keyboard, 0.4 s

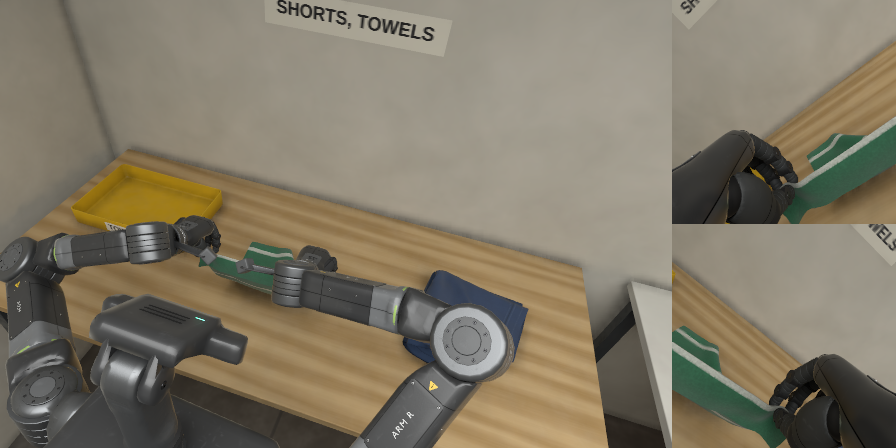R -2 743 599, 6 98 21, 27 -22 94, 0, tips 16 47 121, 26 59 125, 4 59 125, -13 53 122, -27 55 109. L -234 744 665, 7 98 21, -27 22 -94, 0, tips 16 -47 121, 25 -59 126, 4 -57 125, -12 -52 122, -28 -54 109. Base. Camera 1010, 5 69 72, 100 -8 0

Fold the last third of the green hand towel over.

R> a2 r52 s14 i4 e1 l1 L> a1 r52 s11 i5 e1 l1
